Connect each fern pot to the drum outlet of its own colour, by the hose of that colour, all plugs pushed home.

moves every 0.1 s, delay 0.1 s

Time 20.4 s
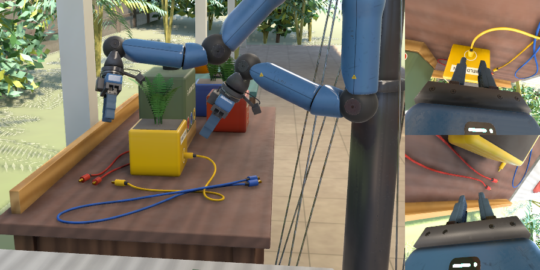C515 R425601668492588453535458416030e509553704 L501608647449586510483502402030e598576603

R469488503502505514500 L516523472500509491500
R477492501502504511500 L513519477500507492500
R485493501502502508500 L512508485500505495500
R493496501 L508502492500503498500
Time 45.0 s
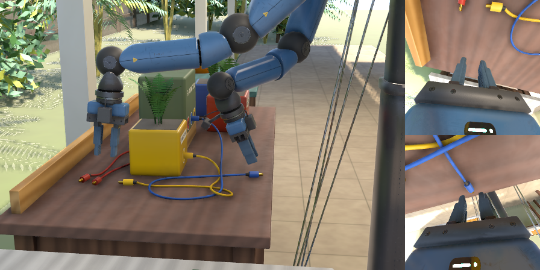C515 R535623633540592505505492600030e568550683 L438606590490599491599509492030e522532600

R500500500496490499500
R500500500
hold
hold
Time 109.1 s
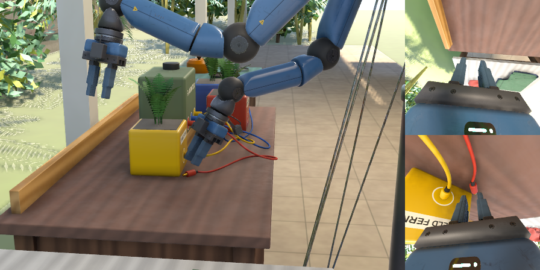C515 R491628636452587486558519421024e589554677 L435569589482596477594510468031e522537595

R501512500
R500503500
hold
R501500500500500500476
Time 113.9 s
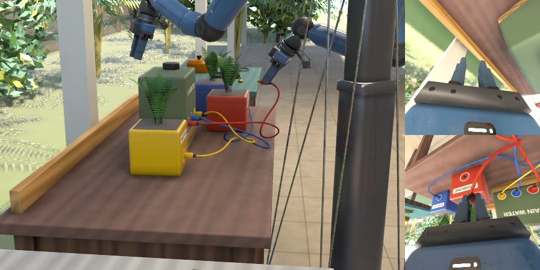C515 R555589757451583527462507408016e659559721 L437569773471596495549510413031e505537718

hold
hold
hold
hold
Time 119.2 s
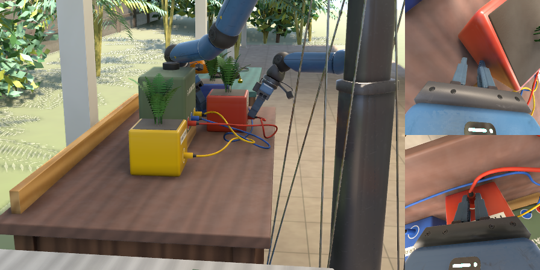C515 R543625773451586491487483402016e635560731 L498619780545589499555471422027e516543719

R500500500500500500500 L500500500500500500500
hold
hold
hold
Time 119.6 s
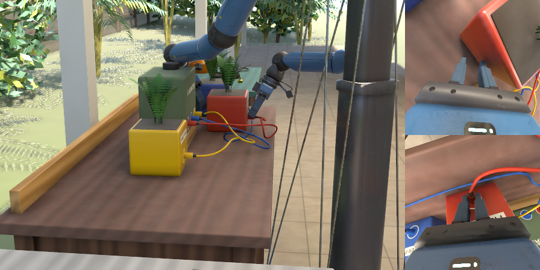C515 R543625773451587492488484402016e635560731 L497619780544590499555472421031e516543719

hold
R500500499
R501500499500500500500 L499499500
L495499501
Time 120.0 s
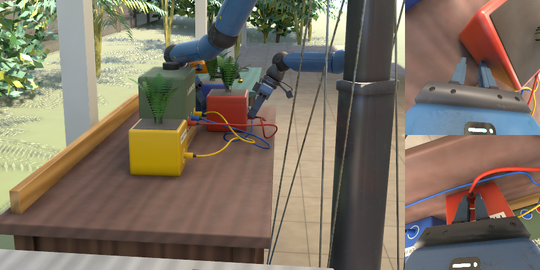C515 R543625773451587492487484402016e635560731 L498619780545589498555471422030e516543719

L490499502
L492499501
hold
hold
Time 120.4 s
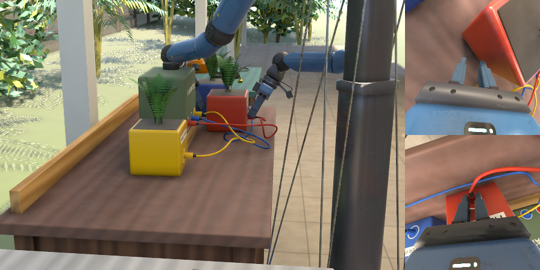C515 R543625773451587492487484402016e635560731 L495619781545589499555471422031e513540721

hold
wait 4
R502500499500500499514 L501499499
hold
hold
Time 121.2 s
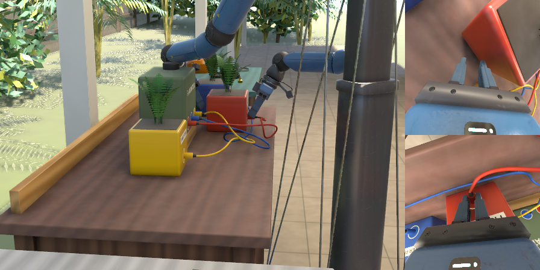C515 R543625773451587492487484402016e636560731 L495619780545589498555471422031e513541721

hold
R501500500
hold
hold
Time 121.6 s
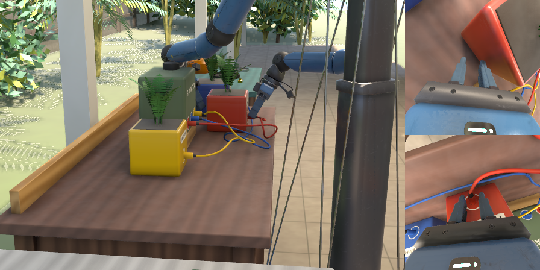C515 R544625773452587492487484402030e636560731 L495619780545589499555471422031e514541720

hold
R506487501 L489491502500501504500
R513473501 L477482503500502508500
R519463501 L468483504500502512500
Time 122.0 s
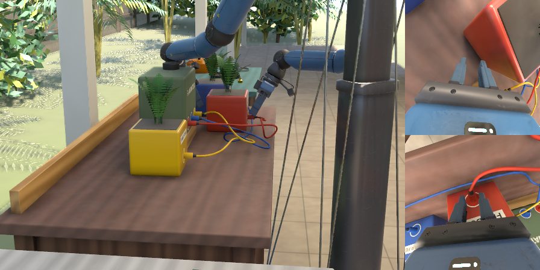C515 R545621774452587492487484402030e636560730 L491616781541591498555473421031e513541720

R523461502 L464489505499503515500
R527465501 L464492507499503516500
R530473500 L468493507499502515500
R524481499 L475494505499501512500
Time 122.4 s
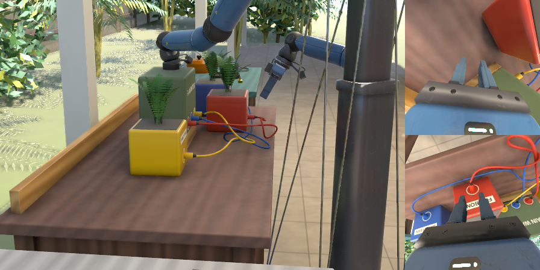C515 R556605774452587492487484402030e643560726 L476612783521598496557484419031e511538723

R515486499 L482495504500501508500
R507492500 L491497501500501504500
hold
R500499500 L500500500
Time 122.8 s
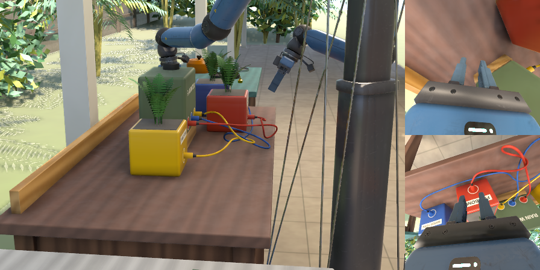C515 R562600774452587492487484402030e646560722 L470610784511599495557490419031e510536725

hold
hold
hold
hold
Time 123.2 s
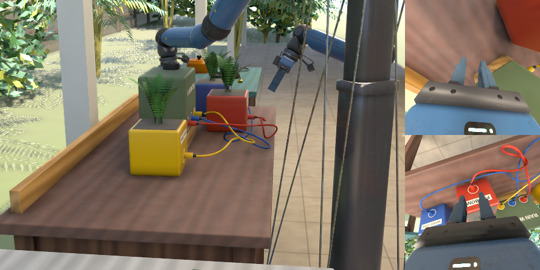C515 R562600774452587492487484402030e646560722 L470610785511599495557490419031e510536724

hold
hold
hold
hold
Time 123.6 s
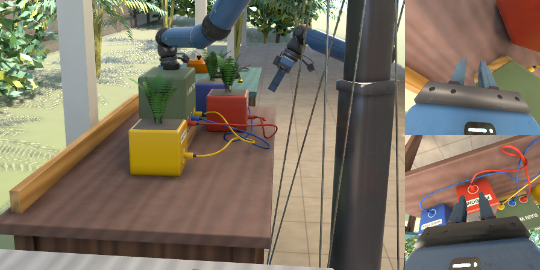C515 R562600774452587492487484402030e646560722 L470610785511599495557490419031e510536724

done
